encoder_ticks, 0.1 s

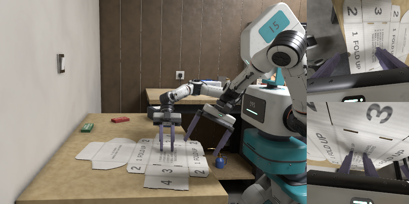R joints 99 33 -101 89 -55 49 -43, 519 14 20, 6 68 -73, -100 7 -1, 35. L joints 145 21 -121 131 -80 56 6, 385 71 52, 44 -3 -90, 90 -7 44, 128. Torso joints 195. Base. Camera 636 1008 404, -5 -98 -18, -100 5 2
3176,2425,896,3063,1423,2601,1562,35,3700,2284,668,3541,1133,2688,2121,128,195,0,0,2048

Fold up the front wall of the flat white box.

3176,2427,888,3079,1415,2599,1570,35,3700,2284,669,3540,1133,2689,2119,128,195,0,0,2048
